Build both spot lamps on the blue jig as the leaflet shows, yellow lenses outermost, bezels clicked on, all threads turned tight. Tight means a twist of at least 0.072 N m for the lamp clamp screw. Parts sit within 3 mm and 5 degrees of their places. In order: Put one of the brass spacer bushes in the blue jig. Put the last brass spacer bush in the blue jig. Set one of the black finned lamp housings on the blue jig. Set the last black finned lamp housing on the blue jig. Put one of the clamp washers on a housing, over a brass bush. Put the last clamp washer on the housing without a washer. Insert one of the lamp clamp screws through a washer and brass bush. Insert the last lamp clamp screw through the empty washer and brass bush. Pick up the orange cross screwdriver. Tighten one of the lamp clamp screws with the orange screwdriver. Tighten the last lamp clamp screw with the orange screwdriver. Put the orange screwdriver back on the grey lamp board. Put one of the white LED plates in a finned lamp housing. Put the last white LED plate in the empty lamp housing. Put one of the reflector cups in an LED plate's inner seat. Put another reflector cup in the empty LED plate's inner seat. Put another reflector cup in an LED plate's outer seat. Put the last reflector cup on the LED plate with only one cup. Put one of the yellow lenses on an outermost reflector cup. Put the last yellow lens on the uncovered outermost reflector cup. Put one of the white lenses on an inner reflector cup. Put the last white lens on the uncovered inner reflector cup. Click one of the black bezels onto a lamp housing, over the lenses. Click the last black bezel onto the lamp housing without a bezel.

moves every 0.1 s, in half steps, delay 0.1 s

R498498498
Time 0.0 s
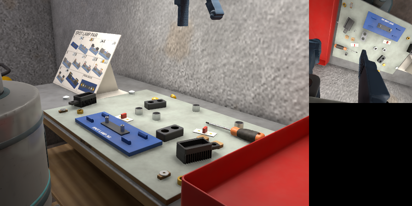C518 R519512444499600499432500573090e444405404

B500505500
B501514500
B502521500
B502519500
hold
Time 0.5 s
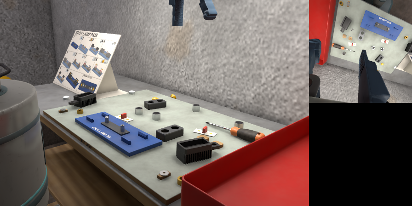C518 R515512449499600499432500573090e441405408

hold
hold
R500498498
hold
hold
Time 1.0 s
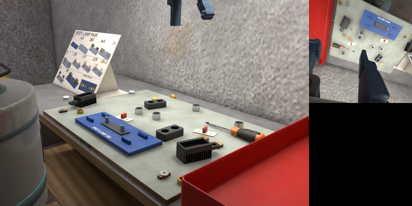C518 R515512449499600499432500573090e439405410

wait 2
R498500498
R498508498e505514503
R498522500e502528502
R498538500e505540503
R498548500e507544505
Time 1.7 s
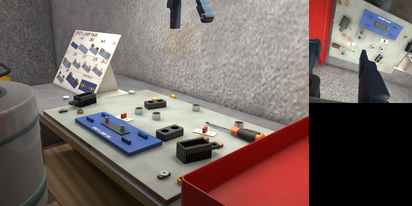C518 R515515450499600499432500573090e440408410

R496546499e505544503
R496542499e502544502
R496538499e502544502
R498538498e502544502
R498538500e505544503
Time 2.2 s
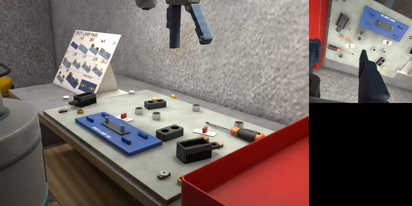C518 R515528450499600499432500573090e440419410

R498538500e505542503
R498536498e502540502
R498534498e502540502
R498530498e500540502
R498522500e498536500
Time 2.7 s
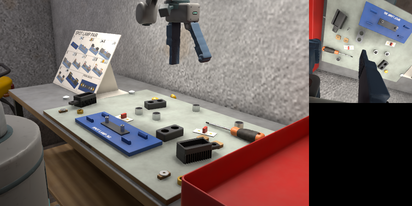C518 R515539450499600499432500573090e440432410

hold
hold
hold
hold
hold
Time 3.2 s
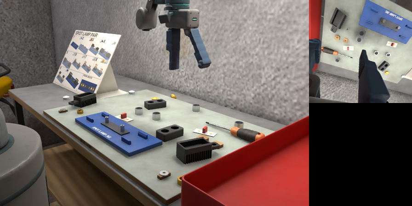C518 R515541450499600499432500573090e439435410

R496502480500494500500
R497506458498484500460
R496512427495464503460
R495518405493444506460
R494524393492432508500
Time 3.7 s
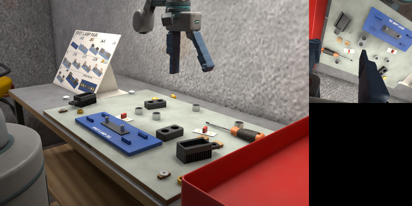C518 R515543441498600498422500563090e439434407

R494528391492428510460
R494532393492428512476
R495536395495428513500
R493542397497428515500
R494546399499430515500
